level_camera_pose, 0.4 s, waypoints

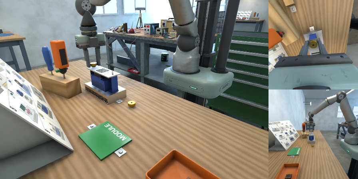R -181 199 700, 0 100 0, 83 0 55, 35. Base. Camera 321, -1 42 91, 100 2 0
R455550425500600500583500555035 B500500500

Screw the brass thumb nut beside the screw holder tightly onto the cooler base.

R455550425500600500503500600035
